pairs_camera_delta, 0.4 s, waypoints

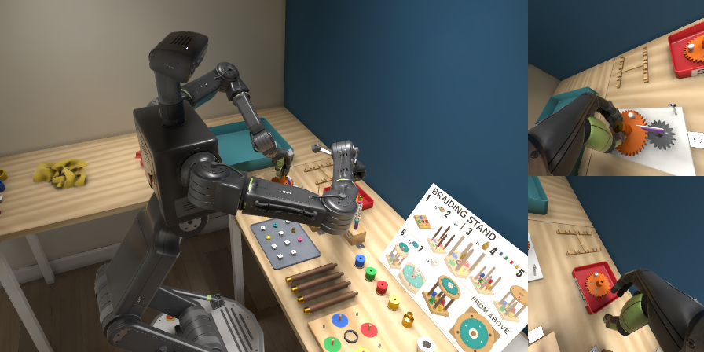R 289 33 1443, 1 82 57, 56 -48 68, 40, tips 15 19 124, 23 74 126, 6 75 125, -10 40 66, -22 39 60. L 71 -7 1636, 0 83 56, -57 46 -68, 15, tips 18 -31 124, 23 -63 125, 6 -59 123, -10 -43 56, -22 -42 51. Base. Camera 983, -1 -82 -57

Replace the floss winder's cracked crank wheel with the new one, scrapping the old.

R: position x=+1 y=+0 z=+1 grip=+1 thumb thumb_x=+0 thumb_y=+0 thumb_z=+0 middle middle_x=+0 middle_y=+0 middle_z=+0 ring ring_x=+0 ring_y=+0 ring_z=+0 little little_x=+0 little_y=+0 little_z=+0 | L: position x=+2 y=-1 z=+0 rotation rx=+0.1 ry=+33.0 rz=+22.0 grip=-14 thumb thumb_x=-2 thumb_y=-30 thumb_z=-13 index index_x=-2 index_y=+17 index_z=-6 middle middle_x=+0 middle_y=+9 middle_z=-4 ring ring_x=+0 ring_y=+1 ring_z=-1 little little_x=+0 little_y=+0 little_z=+0 | base forward=+0 left=+0 turn_left=+0.0
